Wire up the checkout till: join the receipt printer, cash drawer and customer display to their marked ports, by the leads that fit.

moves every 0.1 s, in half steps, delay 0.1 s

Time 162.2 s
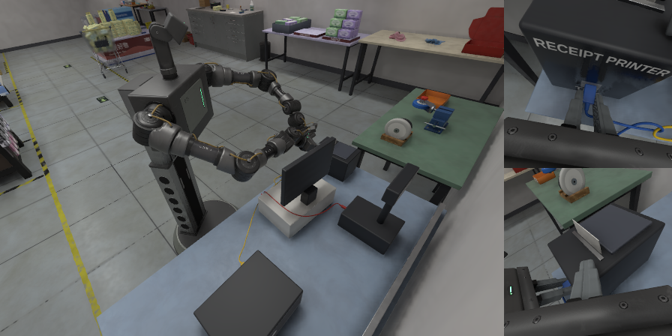C542 R577686487581552527529504404000e483652415 L576712506548574453430500429017e511634585

L507502491
R503528495 L498502500
L496502503
hold
R500528498 L498502500
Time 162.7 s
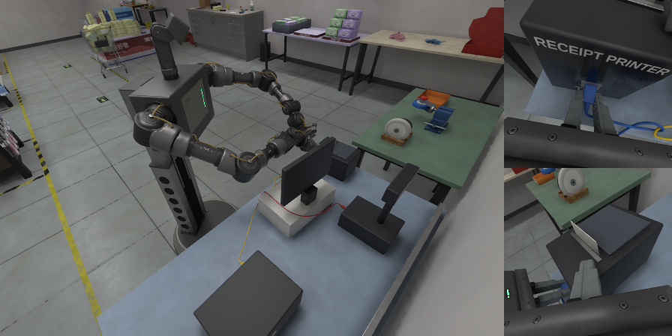C542 R578686487582551527529504404000e483652414 L576712506549573452430500429017e511635587

R500528500 L498502502
L498502502500500500500
R500528498
hold
L502502502 B500500500
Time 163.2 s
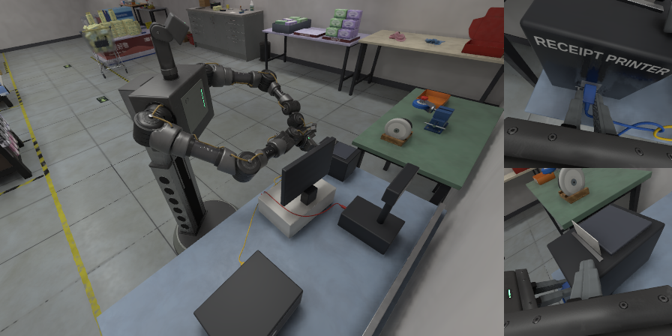C542 R578686487581551527529504404000e483652415 L576712506550572452430501428017e511635587

hold
L502502502
hold
L504504499
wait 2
R501528496
L504504499500500500519
hold
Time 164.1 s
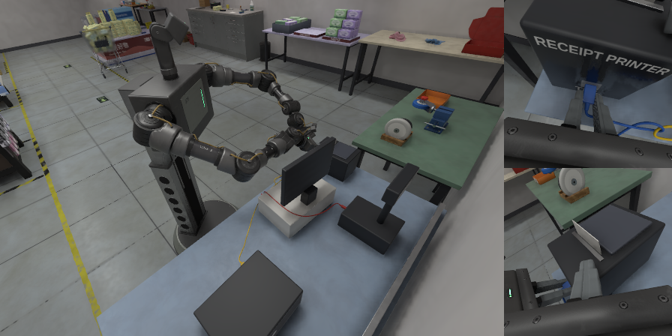C542 R578686487581551527529504404000e483652415 L576712506550572452430501429017e511635587

hold
hold
hold
R493518493 L495488507
R482500488499498506500 L484468518502498500500
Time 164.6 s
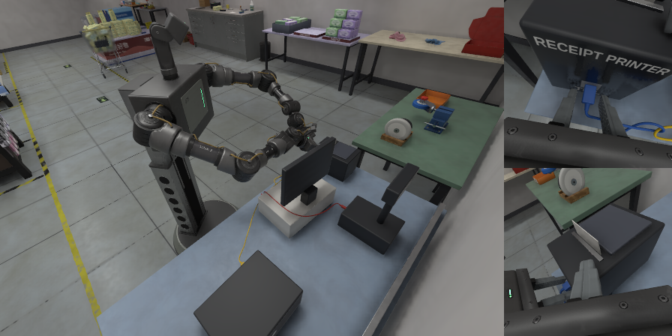C542 R577686487581552527529504404000e483652414 L575711506550572452430501429036e511634588

R470476486 L476442530504496497500
R460448487502498502500 L469424537503494495500
R452432487504498499500 L468410547505492493500
R449434485504498499500 L469408553507490493500
R453444484506498501500 L478412560511488492500
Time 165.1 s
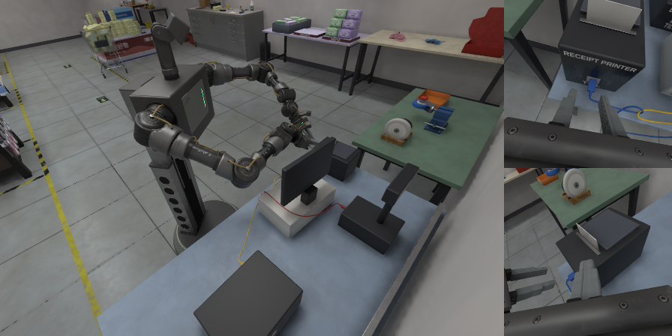C542 R567674483580552529531506405000e481652405 L568692517556572458435507425036e506623602

R457454482506498501536 L487416566513486490500
R459458481 L495426563513488490500e483444535
R457454480502500498500 L500438557511492492500e484452527
R463462483502502498500 L504456542511496494500e488468512
R476476487 L504474526513498494500
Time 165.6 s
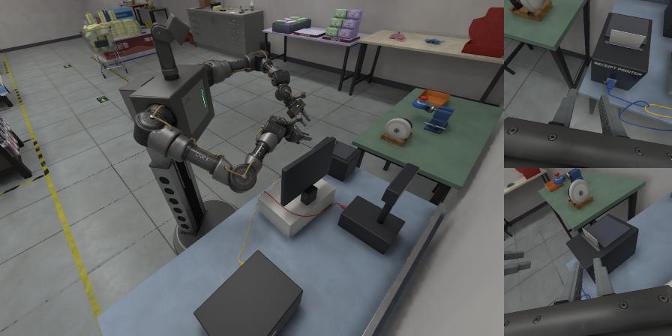C542 R556663478581550531531509405034e479653399 L566674532564571471442520421036e501611610

R491488493 L504488512509498495500
L503498504
R500500500
hold
hold
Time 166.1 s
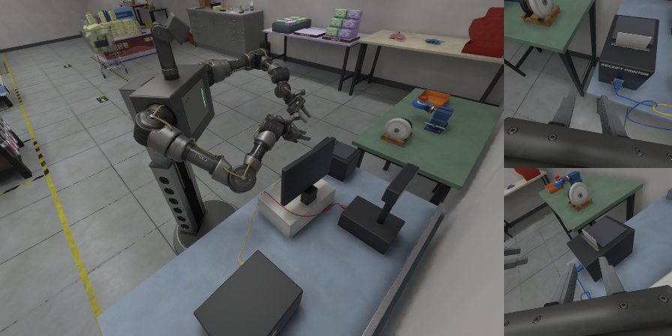C542 R555661478580551531531509405036e479653399 L567672533566570474443524421036e502610610

hold
hold
R500500502 L498502500
L498502500
R498500502
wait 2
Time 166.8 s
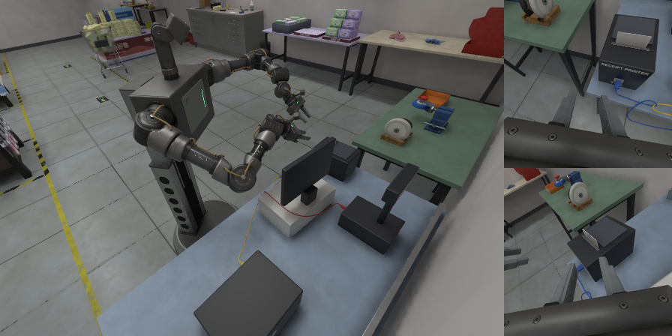C542 R555661478580551531531509405036e479653399 L567672533566570474444524421036e501610610

hold
hold
hold
hold
hold
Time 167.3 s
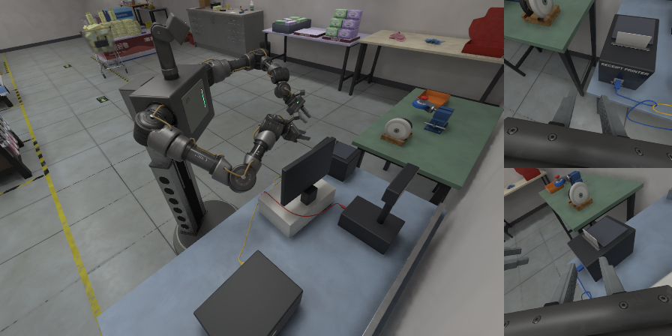C542 R555661478580551531531509405036e479653399 L567672533566570474444524421036e501610610

hold
hold
hold
hold
hold
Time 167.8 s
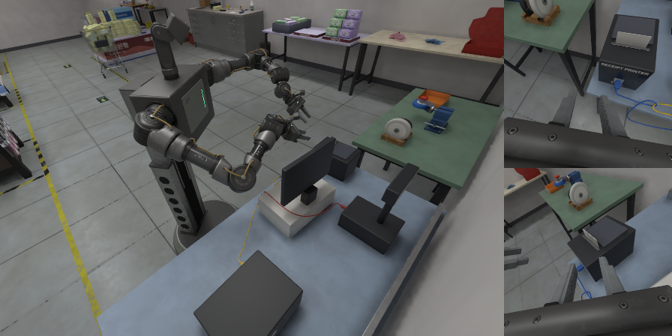C542 R555661478580551531531509405036e479653399 L567672533566570474444524421036e501610610

done
